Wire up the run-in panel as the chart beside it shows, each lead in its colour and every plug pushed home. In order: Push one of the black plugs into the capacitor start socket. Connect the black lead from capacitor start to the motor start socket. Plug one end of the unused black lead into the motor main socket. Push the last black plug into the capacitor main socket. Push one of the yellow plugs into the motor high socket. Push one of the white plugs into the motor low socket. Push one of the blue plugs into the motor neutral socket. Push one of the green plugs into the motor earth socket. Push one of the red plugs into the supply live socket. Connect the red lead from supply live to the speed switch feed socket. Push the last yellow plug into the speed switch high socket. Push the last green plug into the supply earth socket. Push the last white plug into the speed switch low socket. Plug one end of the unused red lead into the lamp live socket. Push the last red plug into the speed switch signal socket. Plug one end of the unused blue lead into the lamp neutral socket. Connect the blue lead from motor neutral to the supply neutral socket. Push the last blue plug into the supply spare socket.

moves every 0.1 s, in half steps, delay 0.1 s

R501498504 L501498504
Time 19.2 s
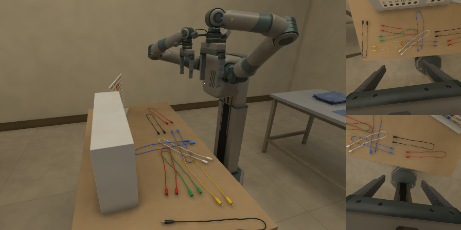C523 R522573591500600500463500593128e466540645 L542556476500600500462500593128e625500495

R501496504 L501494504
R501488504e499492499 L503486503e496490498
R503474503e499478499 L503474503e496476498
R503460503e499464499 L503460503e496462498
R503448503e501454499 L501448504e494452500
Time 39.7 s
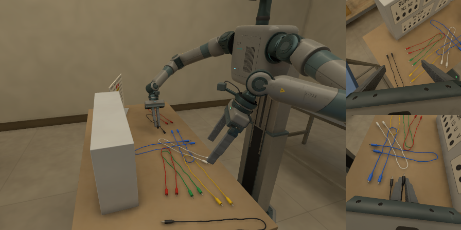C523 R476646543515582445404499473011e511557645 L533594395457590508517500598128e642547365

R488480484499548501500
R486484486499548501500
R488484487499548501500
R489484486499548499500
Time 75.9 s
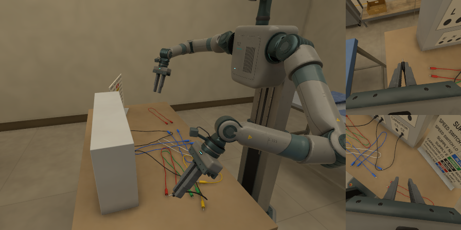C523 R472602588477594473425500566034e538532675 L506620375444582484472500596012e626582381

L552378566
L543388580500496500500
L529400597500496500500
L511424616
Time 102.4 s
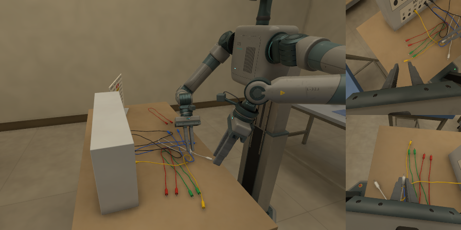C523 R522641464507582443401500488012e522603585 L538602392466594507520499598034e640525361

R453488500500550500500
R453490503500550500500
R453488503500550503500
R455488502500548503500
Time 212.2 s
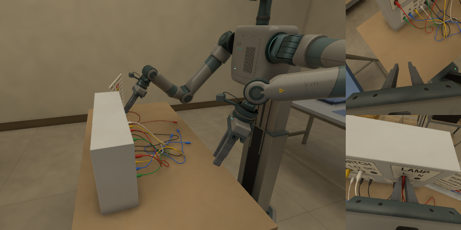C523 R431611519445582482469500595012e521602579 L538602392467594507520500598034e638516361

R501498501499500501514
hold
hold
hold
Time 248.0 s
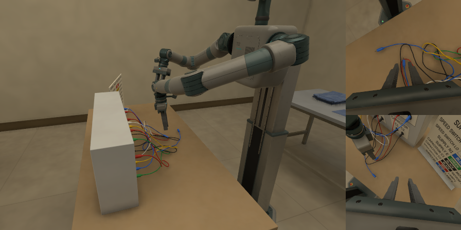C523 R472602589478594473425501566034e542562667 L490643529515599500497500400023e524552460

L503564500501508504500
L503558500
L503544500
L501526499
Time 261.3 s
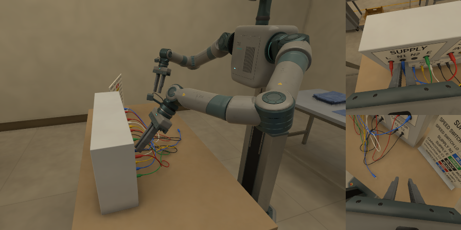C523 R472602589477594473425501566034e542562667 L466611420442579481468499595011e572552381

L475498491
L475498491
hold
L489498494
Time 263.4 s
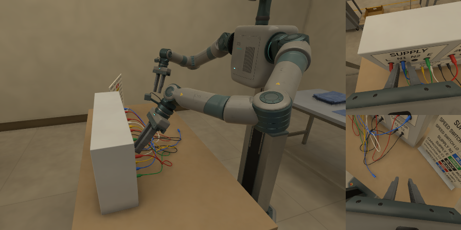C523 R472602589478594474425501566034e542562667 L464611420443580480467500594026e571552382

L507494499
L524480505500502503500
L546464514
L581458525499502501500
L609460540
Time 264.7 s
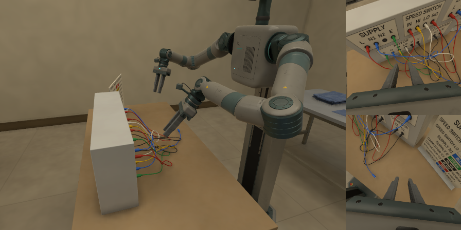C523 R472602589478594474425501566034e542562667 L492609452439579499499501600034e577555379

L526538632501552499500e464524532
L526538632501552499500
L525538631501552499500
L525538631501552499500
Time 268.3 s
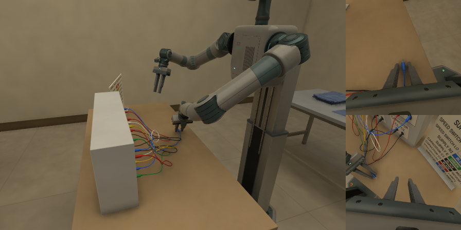C523 R472602589478594474425501566034e542562667 L511659554487581557598500522030e539573439

hold
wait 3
L504472499e490482496
L503444494499498501500e486470486
L498414474500488503500e491464462
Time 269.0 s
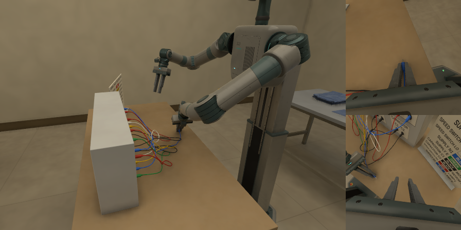C523 R472603589478594474425501566034e542562667 L511658554488581557598500522012e538573439

L493404449500478500500e503468439
L488416420500466500500e523484420
L483432401500458500500e540498412
L482450391501454501500e550508411
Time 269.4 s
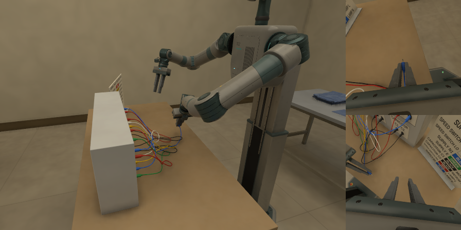C523 R472603589478594473425501566034e542562667 L509645548481582555595500532012e539568430

L480456386501450501500
L479458385500450500500
L480460384500450500500
L482460382500450500500
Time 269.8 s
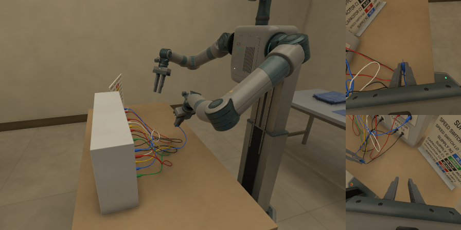C523 R472602589478594473425501566034e542562667 L506637530467581548583500556012e547570416

L482460382500450500500
L480460381499450501500
L482460379499450501500e547490445
L482460379499450501500e544486447
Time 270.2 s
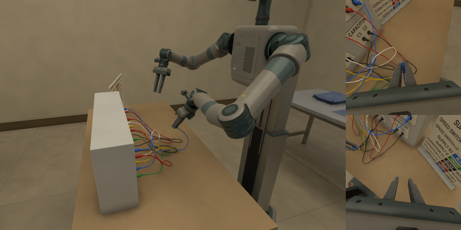C523 R472602589478594473425501566034e542562667 L503631511455581537564500577012e556570404

L483460381500450500500e541484450
L483460381500450500500e539486454
L486460381500450500500e536484457
L485460379499448501500e534482460
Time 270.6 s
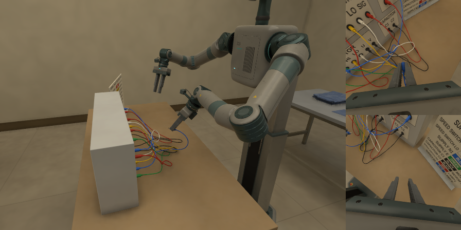C523 R472603589478594473425501566034e542562667 L499623489446581521537500593012e565568394

L486460378499448501500e531480463
L486460378499450501500
L487460379500450500500
L487460379500450500500
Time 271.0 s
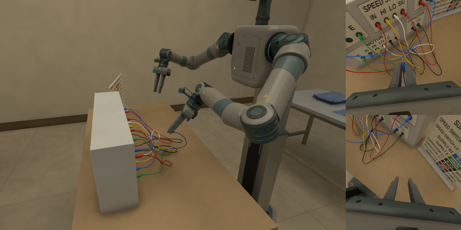C523 R472602589478594473425501566034e542562667 L496617469442581505509500600012e571564388

L485460379500450500500
L472462378499452501500e513470476
L456468379499454501500e505468482
L432480394499464499500
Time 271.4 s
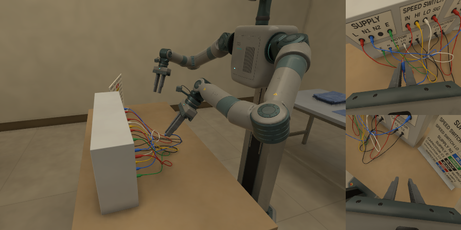C523 R472602589478594473425501566034e542562667 L493612452442581491485500599012e574562384

L412492413500476500500
L397502435
L395506451499494501500
L408506464e461490520
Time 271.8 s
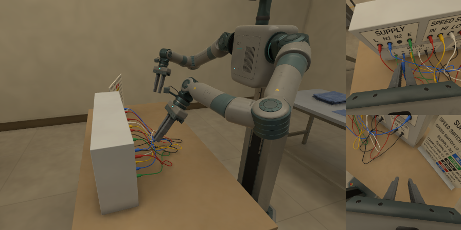C523 R472602589478594474425501566034e542562667 L480610437445582482469500595012e571558384

L427502473
L454498483
hold
hold
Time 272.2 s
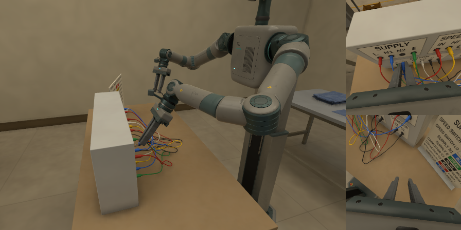C523 R472603589478594474425501566034e542562667 L467611432446582481468501595012e566556387

hold
hold
hold
L496500498
L490500498
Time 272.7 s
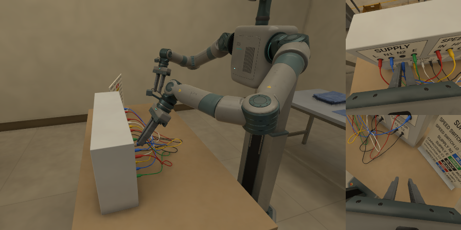C523 R472602589478594474425501566034e542562667 L466611431445581481468501595012e566556387

L486498497
L485498495
L486498494
L487498493
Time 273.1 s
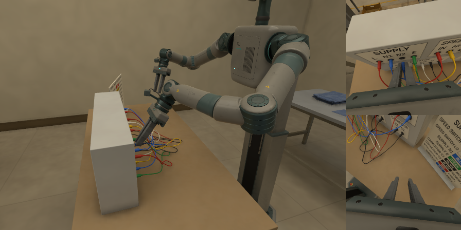C523 R472602589478594474425501566034e542562667 L463611431445581481468501595012e564556388

hold
hold
hold
hold
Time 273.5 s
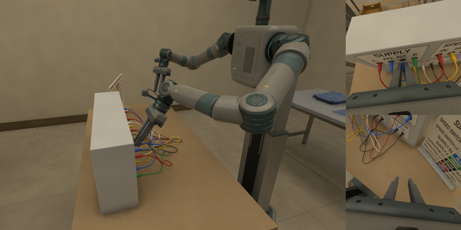C523 R472602589478594474425501566034e542562667 L462611430446582481468501595012e564556389

hold
hold
hold
hold
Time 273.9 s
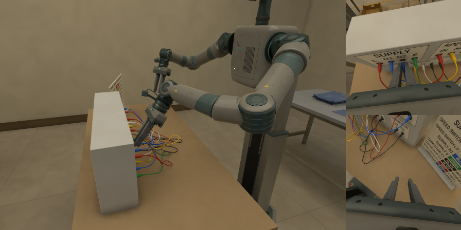C523 R472602589478594474425501566034e542562667 L462611430446582481468501595012e563556389

hold
L490498496
L483498494
L478498491
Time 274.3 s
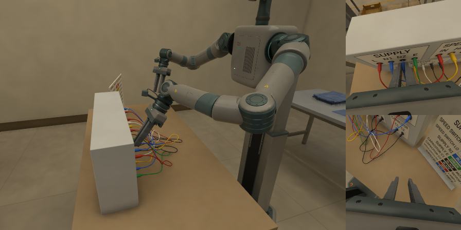C523 R472602589478594474425501566034e542562667 L462611430446582481468501595012e563556389

L478498491
hold
hold
L494498497
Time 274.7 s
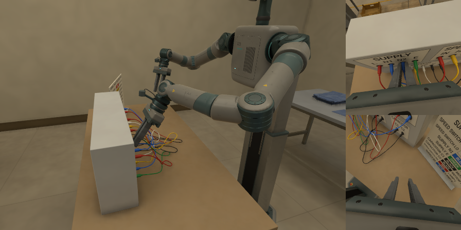C523 R472602589477594473425501566034e542562667 L460611430446582481468501595012e562556390

L500498497
L501498499
hold
hold
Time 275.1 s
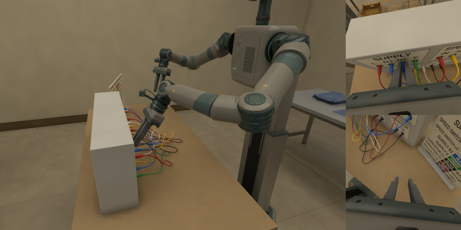C523 R472602589478594474425501566034e542562667 L460611430446582481468501595012e562556389

hold
hold
hold
L501498499501500501514
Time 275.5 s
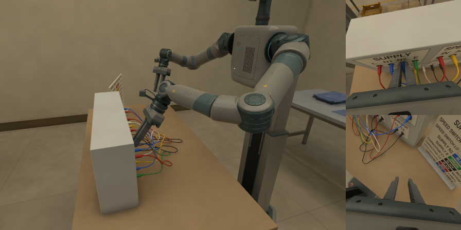C523 R472602589478594474425501566034e542562667 L460611430446582481468501595012e563556389

hold
L501498499
hold
L504496499
L517486503
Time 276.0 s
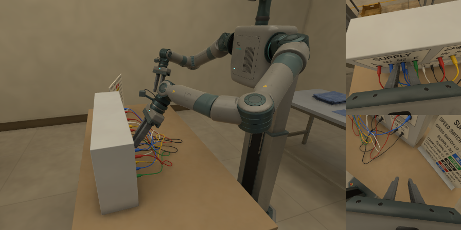C523 R472602589478594474425501566034e542562668 L459611430445582481468500595026e563556389

L534470509501500501500
L563462520e522486476
L590460528e532490473
L609466540501502501500e535492473
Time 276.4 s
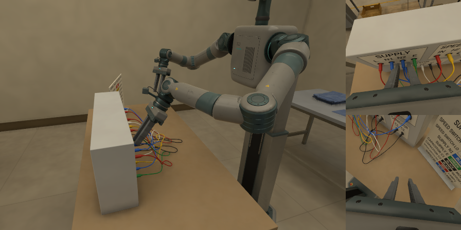C523 R472603589478594473425501566034e542562668 L464608431445581481468500595026e565555387

L618472548500502503500
L612480562498504504500
L604490575498508507535
L590500589497512511500
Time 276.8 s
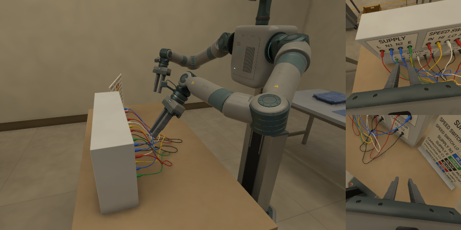C523 R472602589478594473425501566034e542562668 L481603439443580482469499595026e570555383

L578508597495514513500e491542528
L561510588495512513500e484540532
L546508569497510511500
L529504545
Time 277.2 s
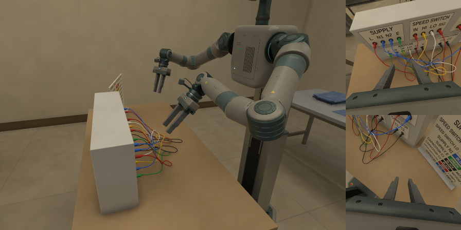C523 R472602589478594474425501566034e542562667 L494604453437576484476500597061e570561387

L518502522
hold
hold
hold
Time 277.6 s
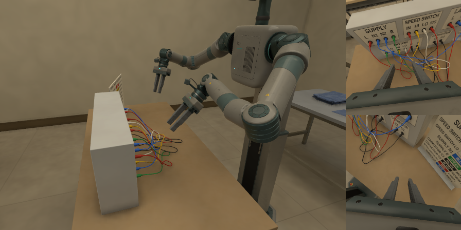C523 R472602589478594474425501566034e542562667 L497604459434574485478500598061e569564389

L496496479500498497465
L490490454500496494500
L479484420503492492500
L470480396503490489500e537442446
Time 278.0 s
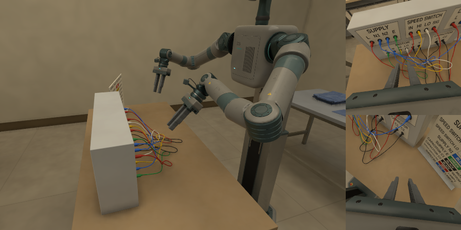C523 R472602589478594473425501566034e542562667 L496604455436575485477500597026e570563388

L463480380505490487500e541440447
L456478379505490487500e537444454
L448484390503490489500e525458468
L437490405503492492500e508464482
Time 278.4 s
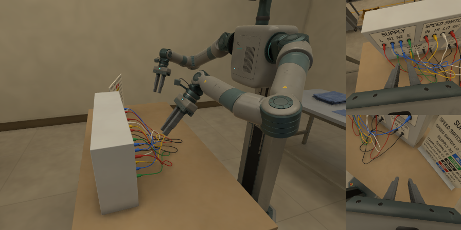C523 R472602588477594474425501566034e542562667 L490601436442580483471500596026e576554379

L428502425
L421508443
L418516457501498499500
L420520465
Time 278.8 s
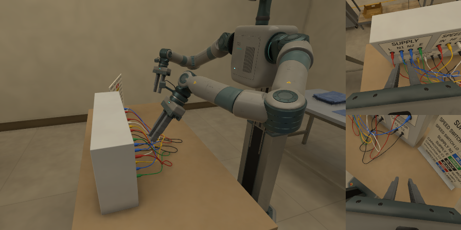C523 R472602589478594474425501566034e542562667 L477601424445582482469500595026e576550378

L436528476
L457534483499500501500
L478528491
hold
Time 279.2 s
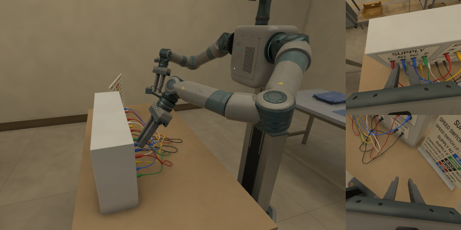C523 R472602589478594474425501566034e542562667 L467606420446582482468500595026e572551381

hold
hold
hold
L499506499
L494514497
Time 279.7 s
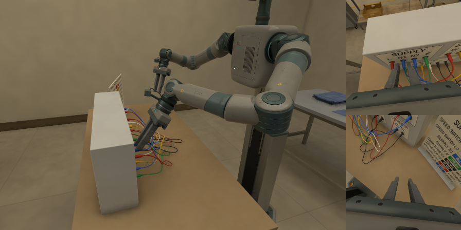C523 R472602589478594474425501566034e542562667 L466608420446582482468500595026e571553382

L492520497
L490520496
L494514497
hold
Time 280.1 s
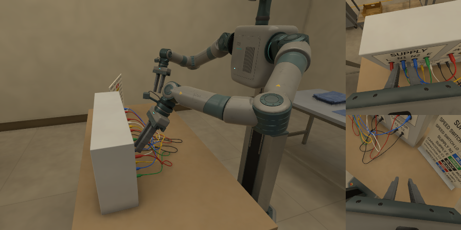C523 R472602589478594474425501566034e542562667 L465611420446582482468500595026e571554383

hold
L503498500500500500474
hold
hold
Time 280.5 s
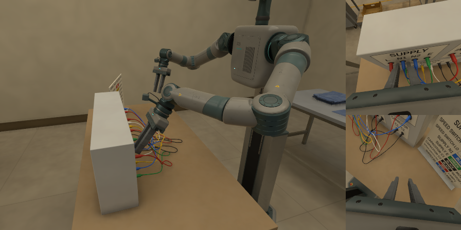C523 R472602589478594474425501566034e542562667 L464612420446582482468500595012e570555383

L501498499
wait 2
L497498497
L492498497
L487498495e490494504
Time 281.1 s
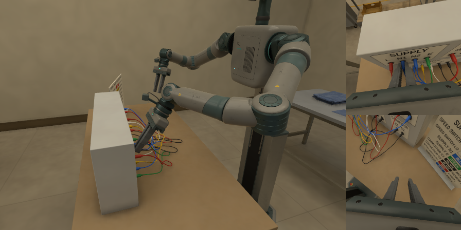C523 R472602589477594474425501566034e542562667 L464612420446582482468500595011e570554383

L483498494500500503500e490494504
hold
hold
L490498496
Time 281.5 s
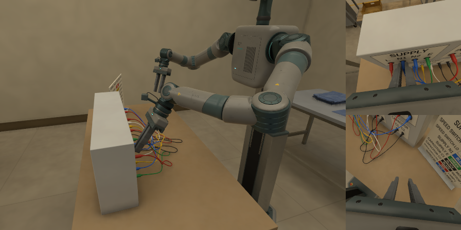C523 R473602589477594473425501566034e542562667 L464612420447583482468500595011e569553383

L497498497
hold
hold
hold
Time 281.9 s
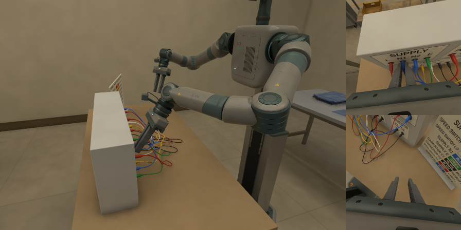C523 R472602589478594474425501566034e542562667 L464612420447583482468500595011e570554383

hold
L503498500500500500500
hold
hold
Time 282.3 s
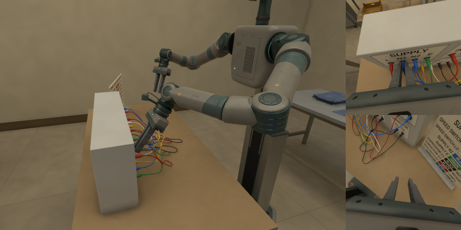C523 R472602589477594474425501566034e542562667 L464612420447583482468500595011e570554383

hold
hold
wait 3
L504498499500500500515
hold
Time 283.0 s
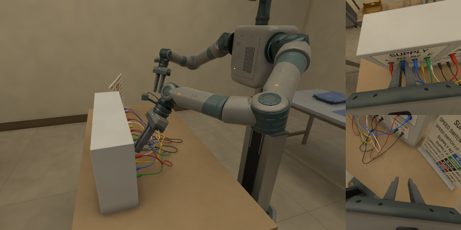C523 R472602589478594474425501566034e542562668 L464612420447583482468500595011e570554383

hold
hold
L506494500
L520480506500500503500
L544464514
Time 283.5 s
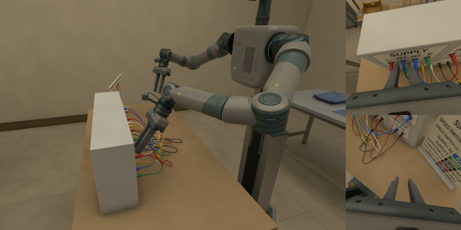C523 R472602589478594474425501566034e542562668 L465611420447583482468500595026e570553383

L579458525
L607460537500502503500
L619466555500502503500e542498474
L616474575498504504500e526504486
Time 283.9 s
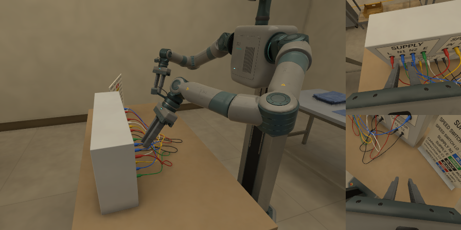C523 R472602589478594473425501566034e542562668 L474606423445582482468500595026e575553379

L597486599497508508500
L575498616497510511534
L555506630497512514500
L542508628497512514500
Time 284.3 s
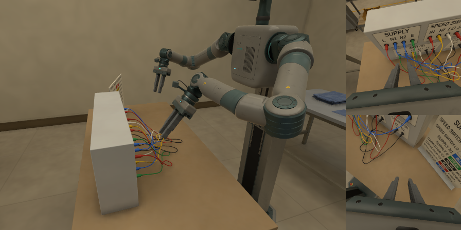C523 R472602589478594474425501566034e542562667 L491603437441579483472500596028e577555379

L533508607497510511500e452546554
L523506580498508510500
L516502546
L509500521
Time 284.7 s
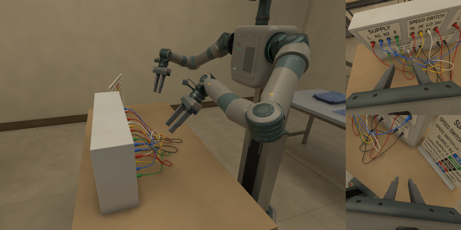C523 R472603589478594474425501566034e542562667 L496604456435574485477500597060e570563388

hold
hold
hold
hold
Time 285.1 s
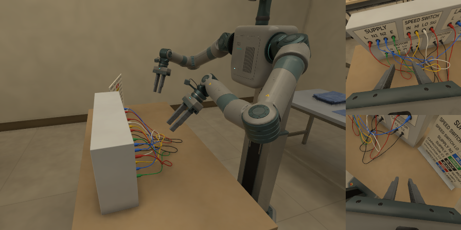C523 R472602589478594474425501566034e542562667 L497604459434573486478499598060e569565389

hold
hold
hold
hold
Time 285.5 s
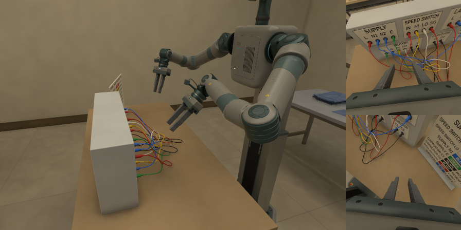C523 R472602589478594473425501566034e542562667 L497604459434573486478500598060e569565389

hold
hold
hold
hold
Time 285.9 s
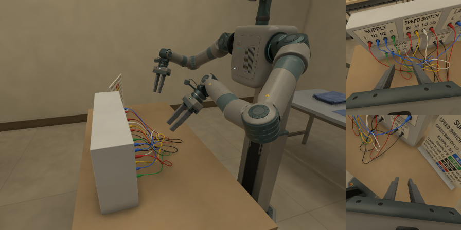C523 R472602589478594474425501566034e542562667 L497604459434573486478500598060e569565389

done
